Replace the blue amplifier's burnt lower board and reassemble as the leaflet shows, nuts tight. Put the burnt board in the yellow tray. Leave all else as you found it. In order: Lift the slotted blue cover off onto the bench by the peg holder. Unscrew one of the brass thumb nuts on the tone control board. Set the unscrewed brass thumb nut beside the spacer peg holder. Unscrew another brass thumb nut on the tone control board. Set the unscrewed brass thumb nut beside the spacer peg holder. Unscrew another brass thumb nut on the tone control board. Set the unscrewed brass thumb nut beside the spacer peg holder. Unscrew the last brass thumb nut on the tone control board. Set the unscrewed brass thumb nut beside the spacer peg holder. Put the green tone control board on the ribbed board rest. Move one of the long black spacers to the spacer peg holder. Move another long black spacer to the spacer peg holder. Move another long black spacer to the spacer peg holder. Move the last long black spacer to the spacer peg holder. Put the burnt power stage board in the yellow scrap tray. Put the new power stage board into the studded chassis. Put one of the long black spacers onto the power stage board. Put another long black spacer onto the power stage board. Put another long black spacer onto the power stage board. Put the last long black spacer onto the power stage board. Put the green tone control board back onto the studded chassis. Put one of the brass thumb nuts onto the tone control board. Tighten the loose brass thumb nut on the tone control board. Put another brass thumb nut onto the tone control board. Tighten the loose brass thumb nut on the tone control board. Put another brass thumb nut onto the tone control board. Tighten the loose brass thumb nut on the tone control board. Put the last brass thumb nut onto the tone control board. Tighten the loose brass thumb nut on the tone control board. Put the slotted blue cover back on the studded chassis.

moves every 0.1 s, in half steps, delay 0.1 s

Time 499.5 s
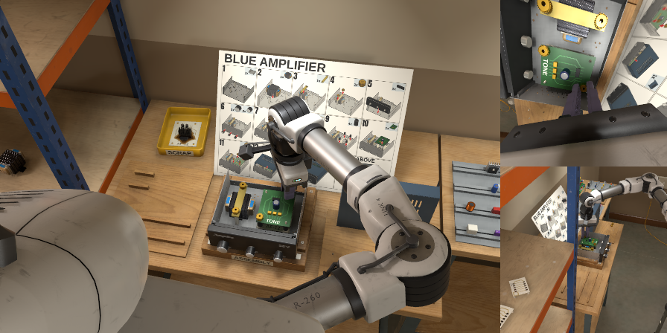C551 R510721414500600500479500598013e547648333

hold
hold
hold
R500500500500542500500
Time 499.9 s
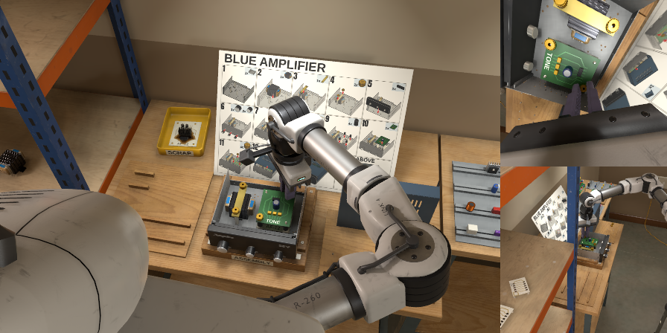C551 R510721414500600500460500592013e547649333

R500500500500586500500
R500500500500604500500
R500500500500604500500
R500500500500604500500e498492502
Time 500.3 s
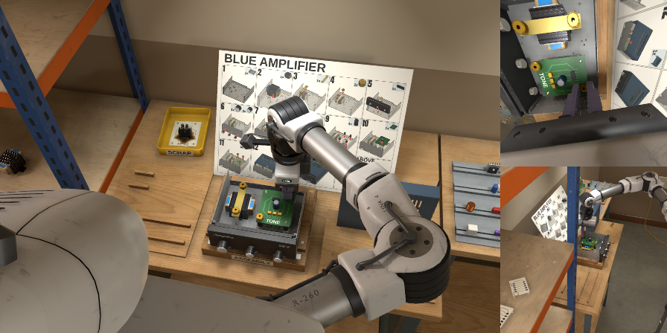C551 R510721414500600500509500600013e546646333

R500500500500600502511
R500500500500570502500
R500500498500536500500
R500500498500514500500
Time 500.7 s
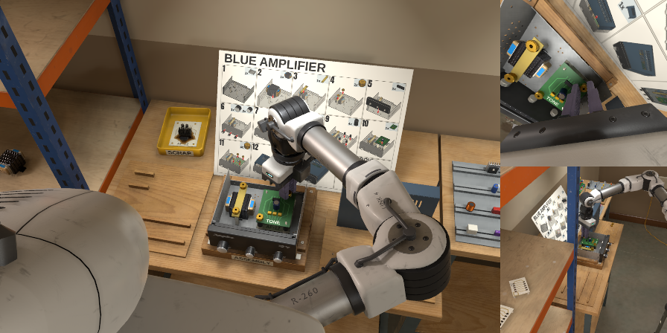C551 R510721414500600500570500571022e546645333

hold
hold
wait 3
R500494500
R500486500
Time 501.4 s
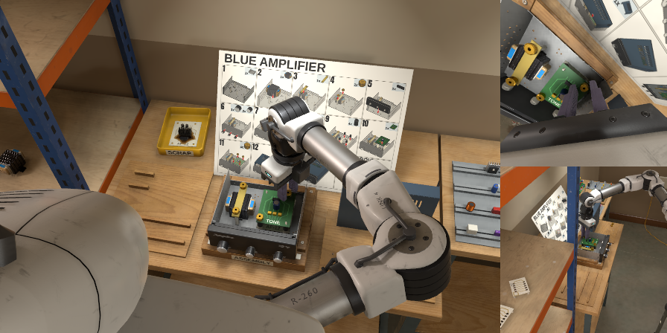C551 R510721414500600500573500568024e546644333

R500478500
R500472500500498500500
R506468492500486500500
R515468479500466500503
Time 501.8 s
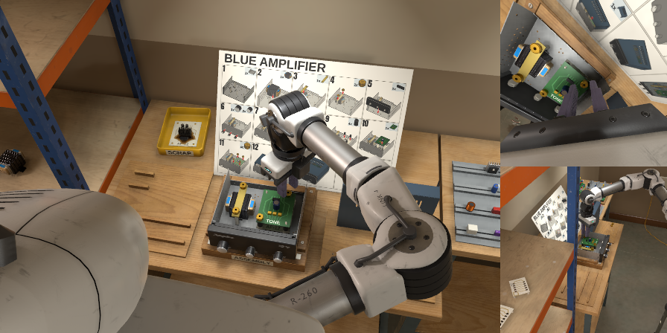C551 R510716414500600500572500569024e546642332

R528478461500436500500
R537490448500410498500
R543496440500398498500
R545500438500396500500
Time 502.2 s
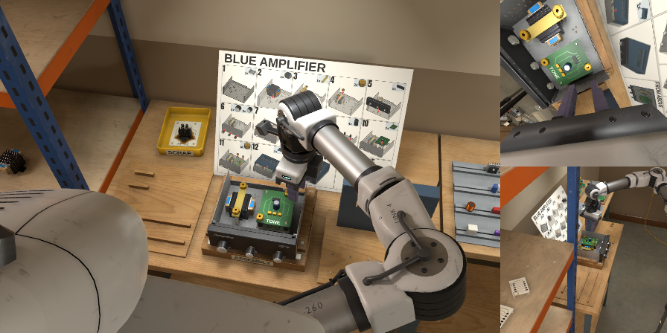C551 R515711408500600500544500590027e548641323

R547504444500396500500e516526431
R551508451498394498500e511526441
R556514459498394498500e509528444
R562518463500394500500
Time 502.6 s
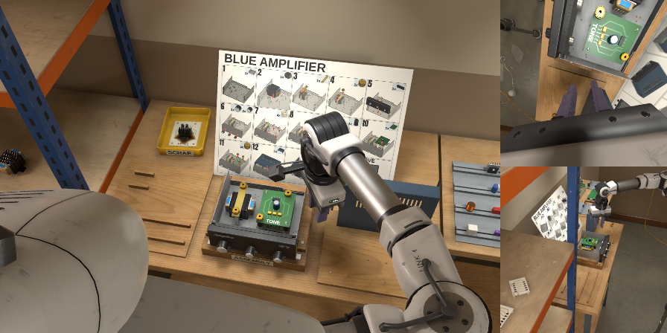C551 R526712394500600500459500591027e552646308

R566520468500394500500
R566522470500396498500
R566522472500396498500
R566522472500394498500
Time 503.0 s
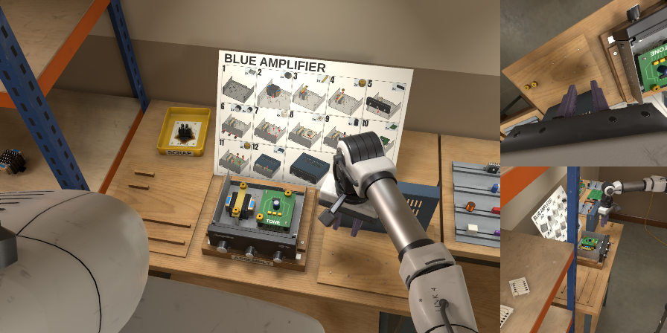C551 R540716386500600500406500535027e553652297

R566522470500394498500
R566520470500394498500
R566520472500394498500
R566522472500396498500
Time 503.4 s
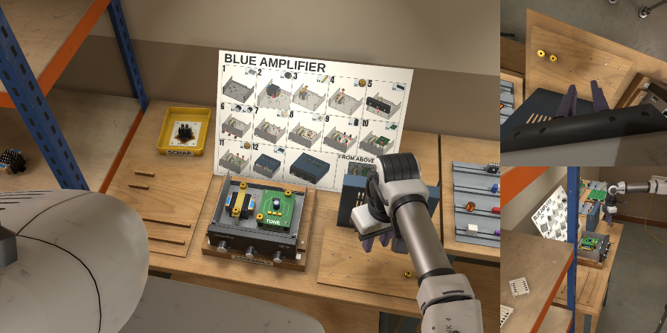C551 R554721380500600500410500457027e552656290

R564520471498400498500
R556518473498410500500
R539514482500434500500
R523508489500460498500
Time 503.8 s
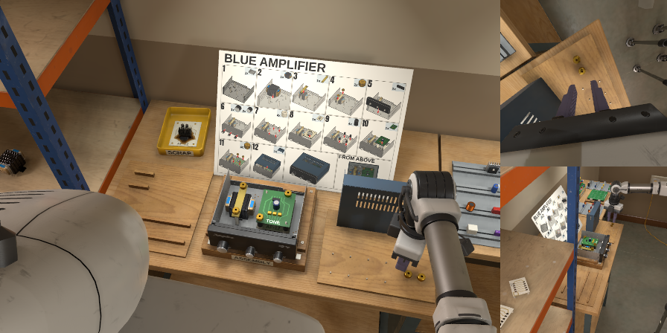C551 R566725374500600500455500411027e552659285

R510502495500482498500
hold
hold
R500500502
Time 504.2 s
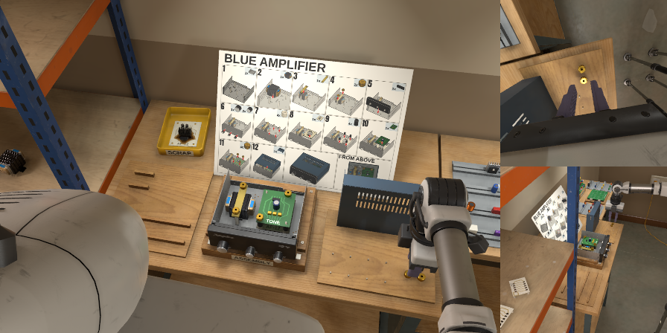C551 R571726372500600500479500402027e552659284

R500502502
R498518500
R496534500
R498536502
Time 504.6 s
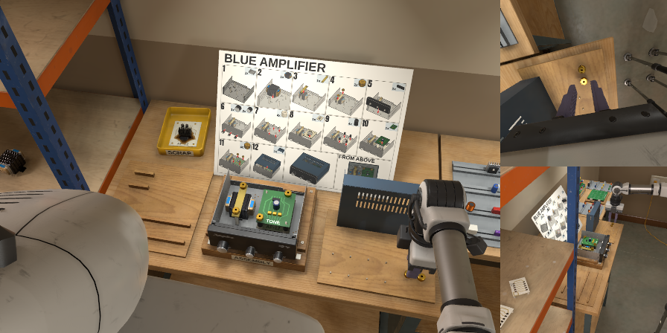C551 R571729372501600500479500402027e552660284

R498530502
R500520500
R500510498e500510500
R500504500
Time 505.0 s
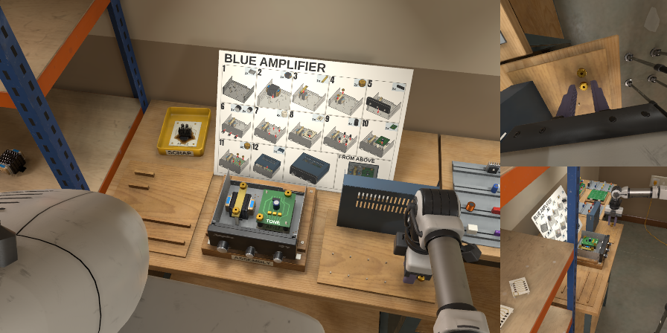C551 R570734372501600500479500402027e552663285

hold
R500500500500500500480
hold
hold
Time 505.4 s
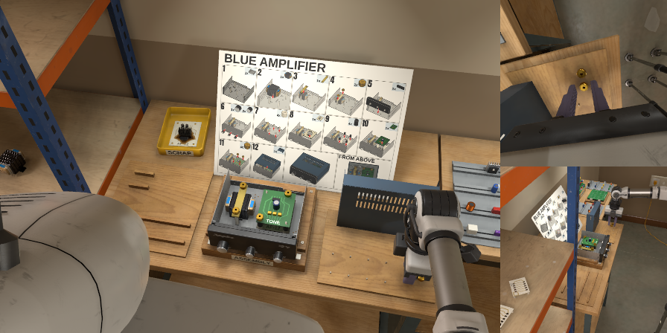C551 R570735372501600500479500402027e552664285

hold
hold
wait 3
R500488500
R500474500
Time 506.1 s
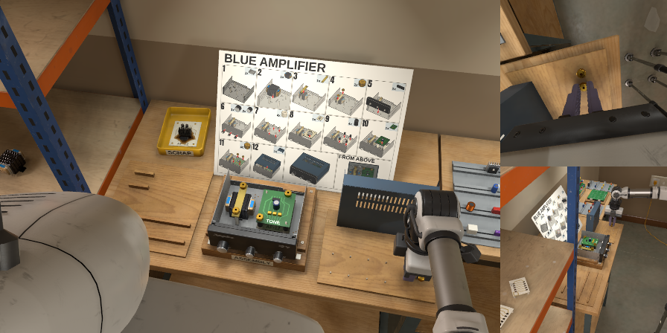C551 R570735372501600500479500402013e552664285

R500458500
R498446500500498500500
R488444503500490500500
R476448507498480500500
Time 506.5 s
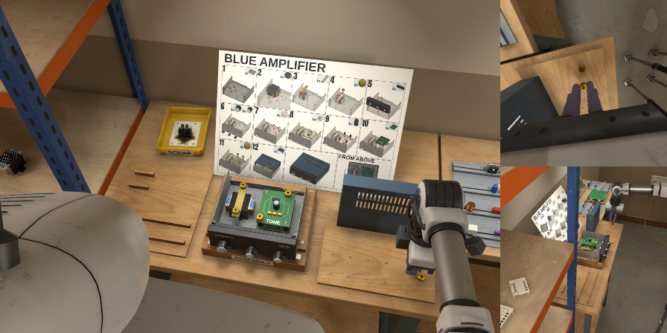C551 R570727372501600500480501402013e552660284

R453460513498464500500
R431472520500446500500
R411480523500430502500
R398480526500420502500
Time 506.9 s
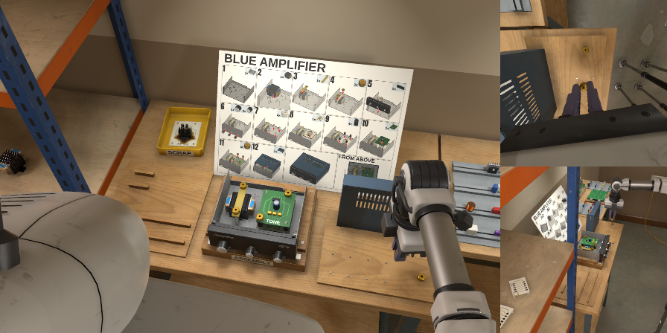C551 R563718374501600500501500400013e552655285

R392480530500414500500
R390482530498414500500e505498548
R390482532498414500500e507502552
R394484534500414502500
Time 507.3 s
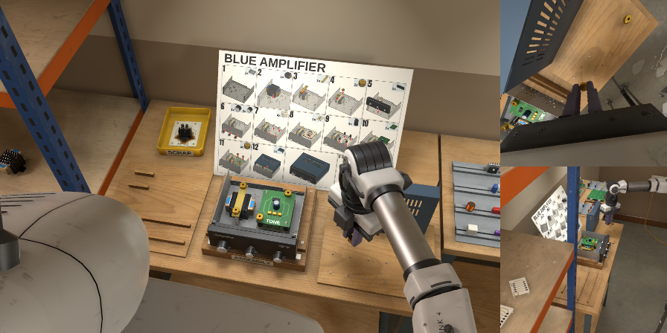C551 R540714381501600500558500419013e552653293

R402490543500416502500
R411498549500422500500
R431508546500432500500
R452518535500442500500
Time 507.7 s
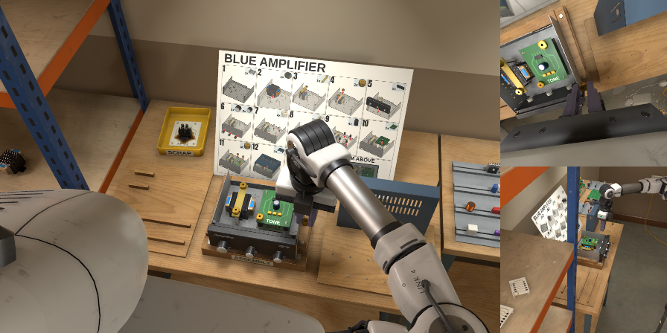C551 R516711391500600500597500476013e553653309

R473526521500452500500
R485530509500464500500
R496522504502480500500
hold
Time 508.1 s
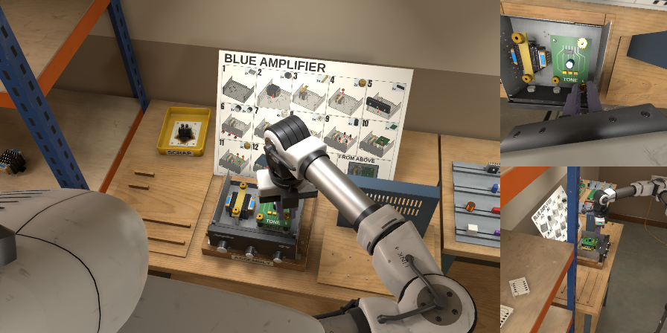C551 R509715396500600499599500511013e552656317

hold
hold
R500500498
R502504498
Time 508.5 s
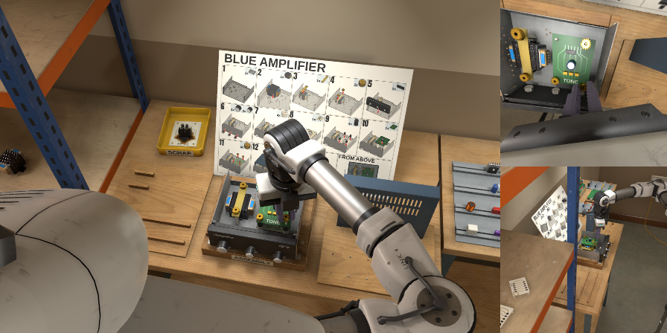C551 R509717396500600500599500516013e552657317

R502506498
R502508498
R500508500
R500508500
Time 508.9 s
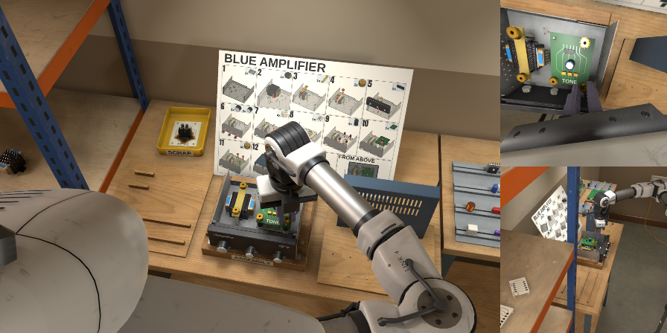C551 R509719396500600500599500516013e552658317

R500508500
R500508500
R500500500
hold
hold
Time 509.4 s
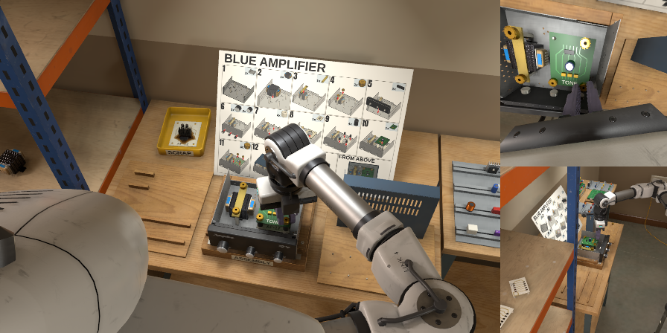C551 R509720396500600500599500516013e552658317

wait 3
R500500500500508500500
R500500500500550500500
R500500500500594500500
R502500500500614502500
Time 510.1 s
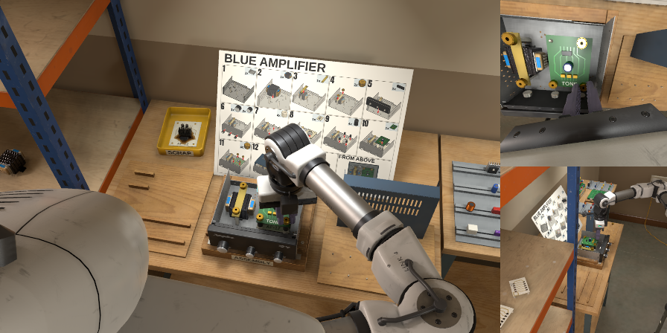C551 R509720396500600500600500500013e552658317

R502500500500618502500
R502500498500620500500
R502500498500620500500
R502500498500618500500e500498498
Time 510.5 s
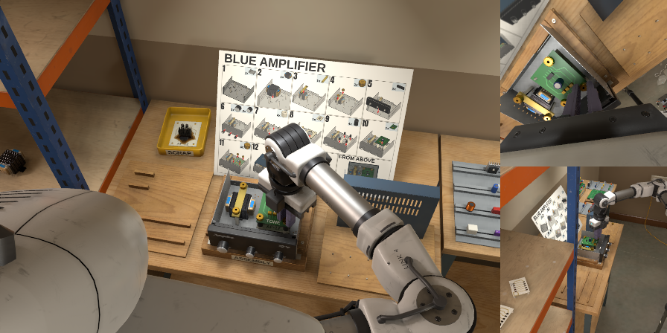C551 R509720396500600500564500423013e552656317

R502500498500618500500
R502500498500620500500
R502500498500620500500
R502500496500618500500e500498498
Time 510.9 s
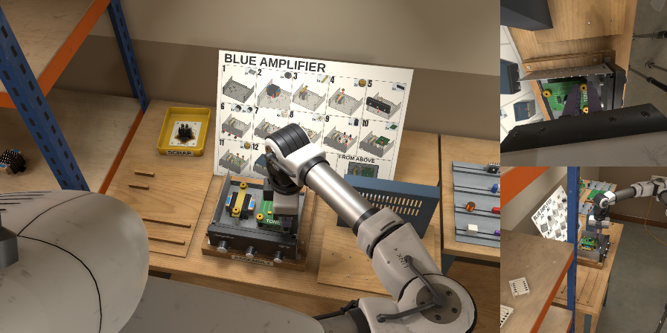C551 R509720396500600500480500402013e552655317

R502500496500618500500
R500500496500620502500
R500500496498620502500
R500500496498618500500
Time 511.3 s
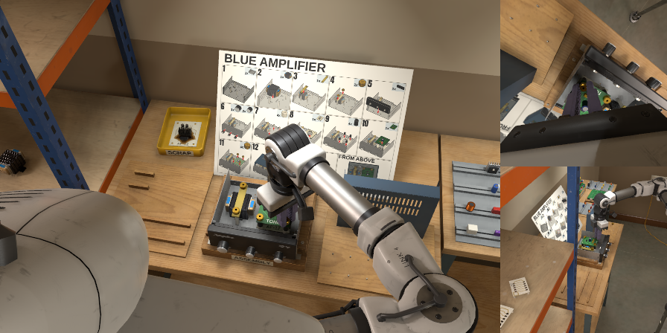C551 R509720396500600501417500444013e552654316

R500500496498618500500
R500500498498620500500e500492500
R500500498498620500500
R500500498498618500500
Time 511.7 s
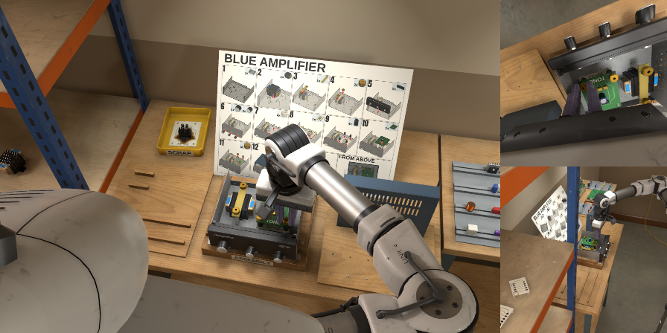C551 R509720396500600500409500541013e552652317

R500500498500618500500
R500500498500620502500e498494502
R500500498500620502500
R500500498498618502500
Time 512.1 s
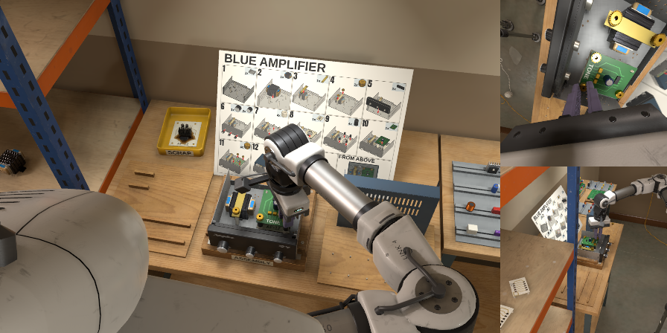C551 R509720396500600500475500597013e551650317

R500500498498612500510
R500500498498578500500
hold
R500500498500464500500e502512498
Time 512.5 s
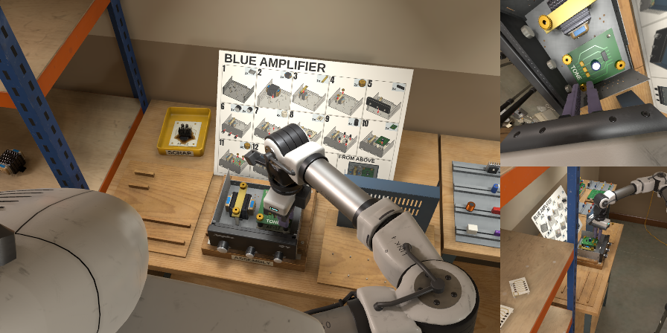C551 R509720396500600500549500587013e551647317

R502500498500408500500
R502500500500384500500
R500500500500382500500
R500500500500382498500
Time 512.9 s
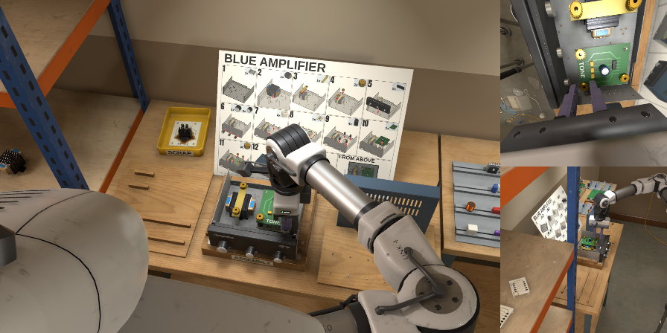C551 R509720396500600500498500600023e551650317

R500500500500380498500
R500500500500380500500e502518500
R500500500500380500500
R500500500502380500500
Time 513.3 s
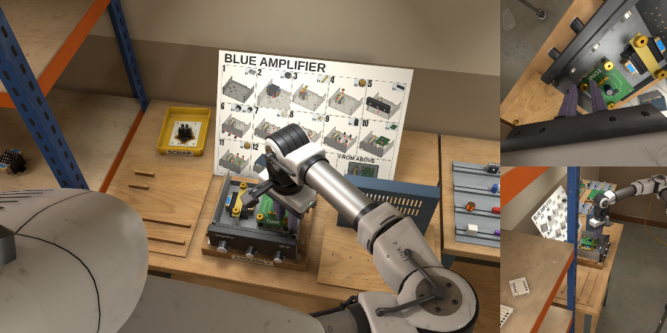C551 R509720395500600500421500561023e552652317

R500500500500380500500
R500500500500382500500
R500500500500382500500
R500500500500380500500
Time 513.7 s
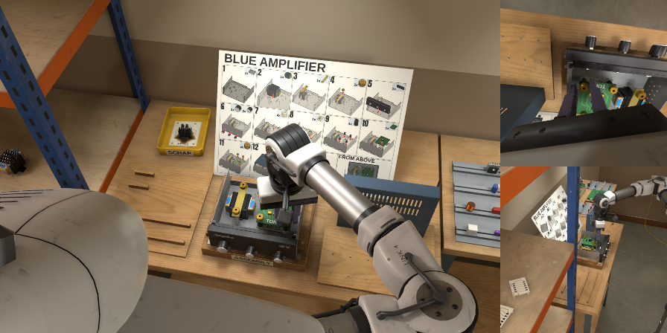C551 R509720396500600500401500487023e552654317

R500500500500380500500
R500500500502382500500
R500500500502382500500e500514500
R500500500500380498500
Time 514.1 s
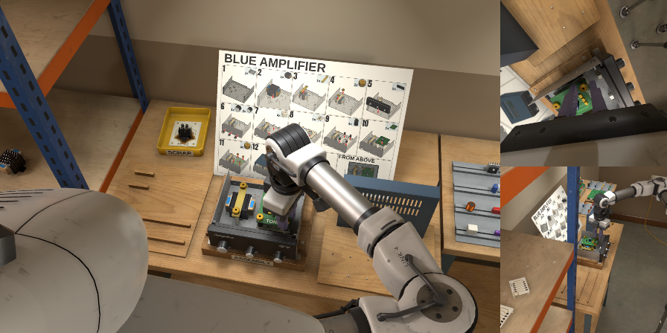C551 R509720396500600500449500414023e552655316

R500500500500380498500
R500500500500380500500
R500500500500380500500
R500500500500382500500
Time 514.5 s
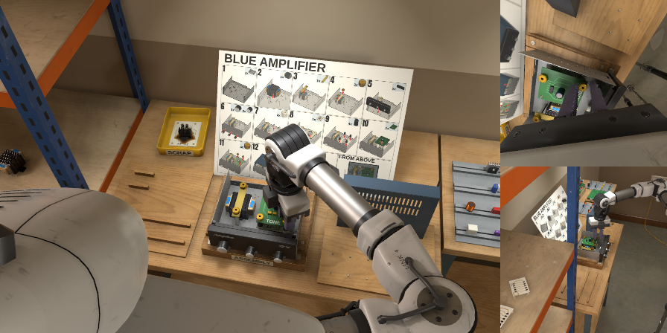C551 R509720396500600500546500411023e552657316

R500500500500382500500
R500500500500380500500e500512502
R500500500500388498484
R500500500500424498500
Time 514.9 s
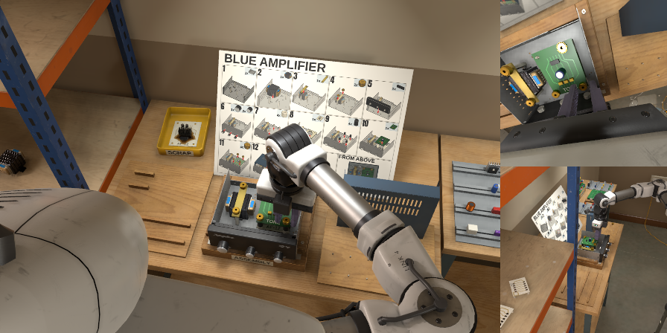C551 R509720395500600500598500480023e552658316

hold
R500500500500536500500
R500500500500590502500
R500500500500614502500
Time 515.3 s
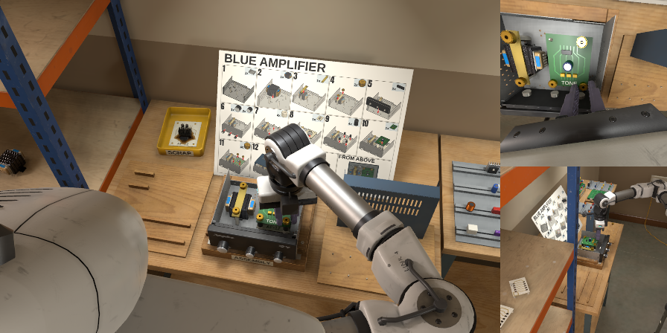C551 R509720396500600500600500502014e552658317

R500500500500620500500
R502500500500620500500e500498498
R502500500500618500500
R502500500500620500500
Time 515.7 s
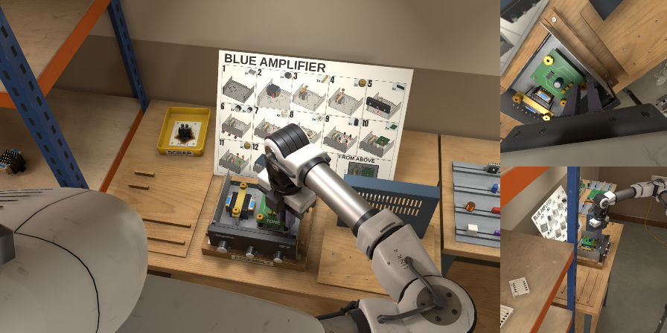C551 R509720396500600500573500432013e552657317

R502500500500620500500
R502500498500620500500e500500500
R502500498500620500500
R502500498500618500500
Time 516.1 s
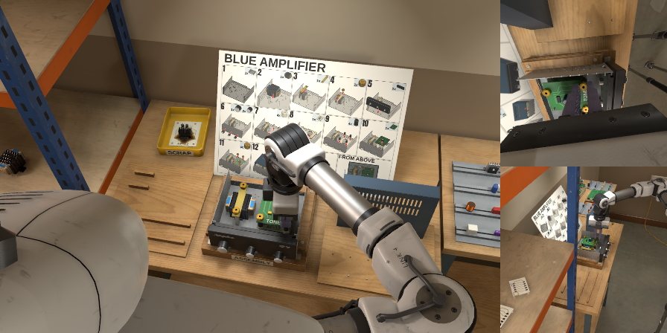C551 R509720396500600500481500402013e552656317

R502500496500618500500
R502500496498620500500
R502500496498620500500
R500500496498620500500
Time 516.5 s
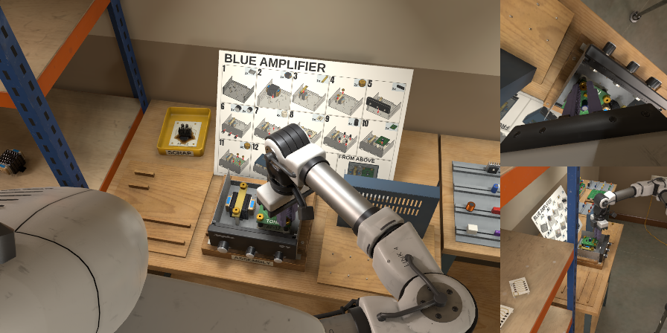C551 R509720396500600501412500453013e552654317

R500502496498620502500
R500502496498620502500e500496498
R500500496498618500500
R500500496498618500500
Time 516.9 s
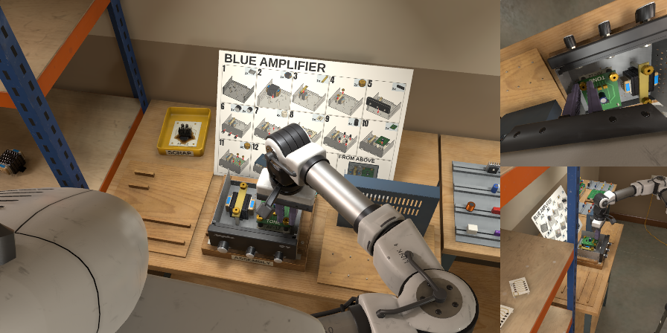C551 R509720396500600500405500530013e552653317

R498500496500620502500
R498500496500620502500e498492500
R498500496498618502500
R498502498498618502500
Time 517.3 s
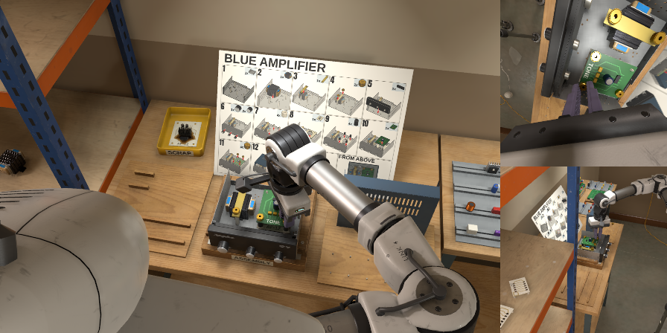C551 R509720396500600501475499597013e551650317

R498502498498612502510e498492504
R498502498498578500509
R498502498500538500500
R498502498500514500500
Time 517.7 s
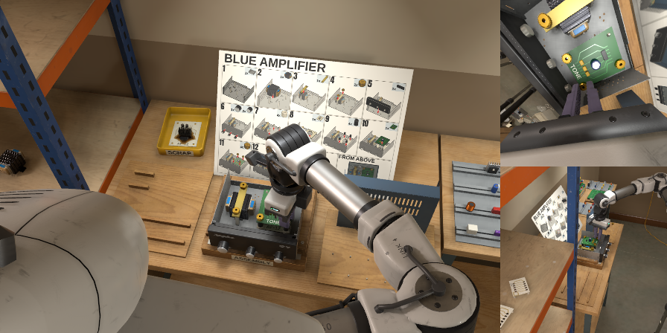C551 R509720396500600500549500587013e551648317

R500500500
hold
hold
hold
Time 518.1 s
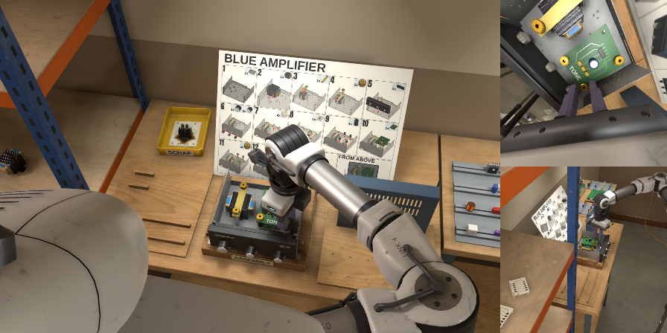C551 R509720396500600500554500584022e551648317

hold
R500500500500450500500
R500500500500400500500
R500500500500382500500e502518500
R500500500500382500500
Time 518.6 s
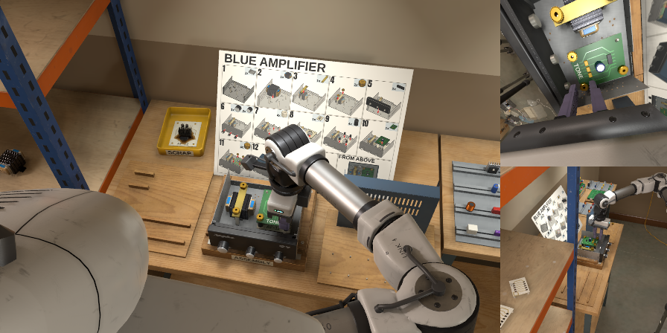C551 R509720396500600500531500595022e551649317

R500500500500382500500
R500500500500380498500
R500500500500380500500
R500500500500380500500
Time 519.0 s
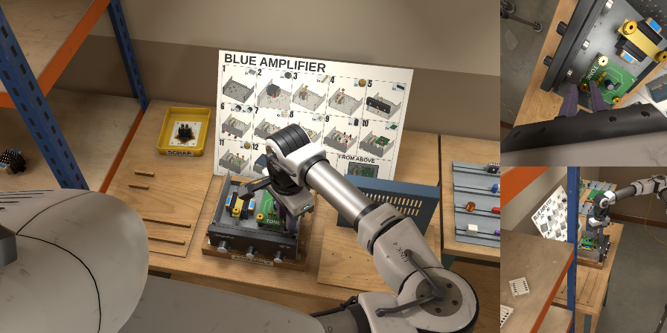C551 R509720396500600500436500577022e552651317

R500500500502380500500
R500500500502380500500e502514496
R500500500500382500500
R500500500500382498500
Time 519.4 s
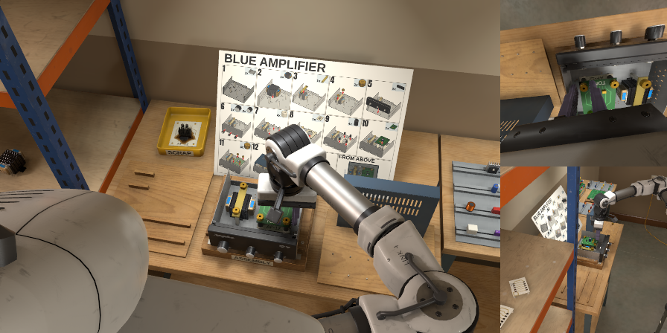C551 R509720396500600500400500498022e552654316

R500500500500380498500
R500500500500380500500
R500500500500382500500e500514502
R500500500500382500500
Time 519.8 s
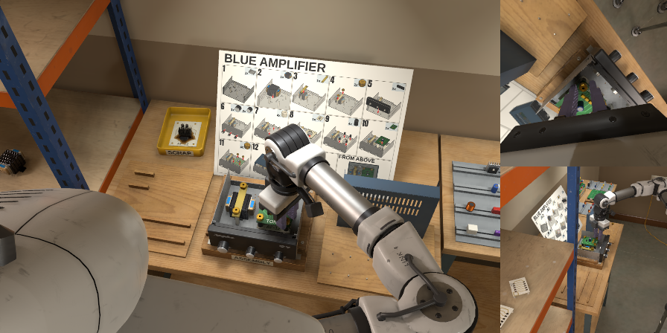C551 R509720396500600500439500420022e552655317

R500500500500380500500
R500500500500380500500
R500500500500380500500
R500500500500380500500
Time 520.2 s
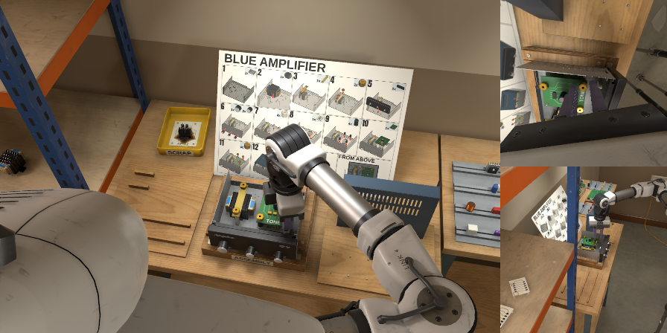C551 R509720396500600500524500403022e552657317

R500500500500382500500
R500500500502382498500
R500500500502380498500e500512500
R500500500500388500485
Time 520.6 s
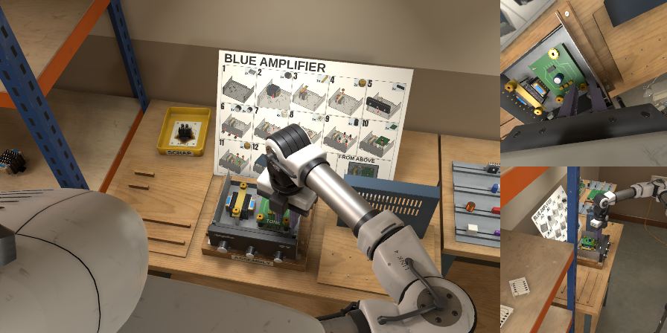C551 R509720396500600500591500458022e552657316

R500500500498424500500
hold
R500500500500536500500
R500500500500590500500
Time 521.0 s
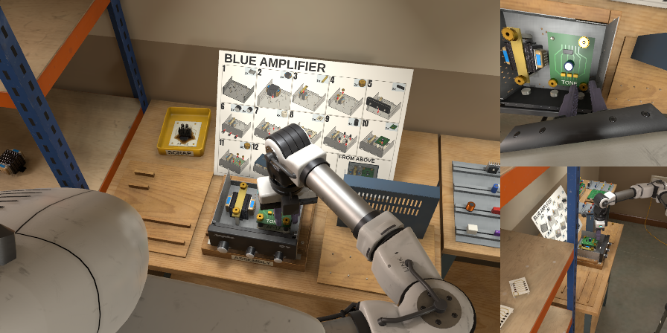C551 R509720396500600500599500514022e552659317

R500500500500614500500
R500500500500618500500
R500500500500620500500
R502500500500620502500e500502498
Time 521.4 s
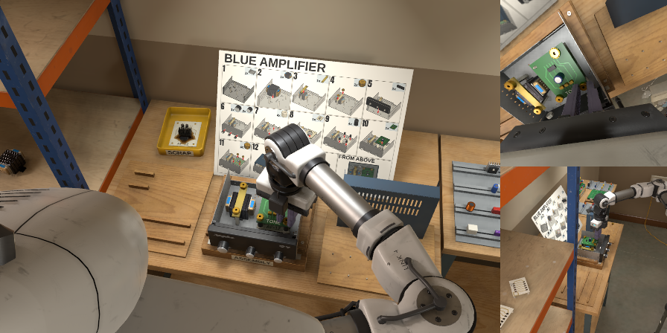C551 R509720396500600500581500441014e552657317

R502500500500620502500
R502500498500620500500
R502500498500620500500
R502500498500618500500
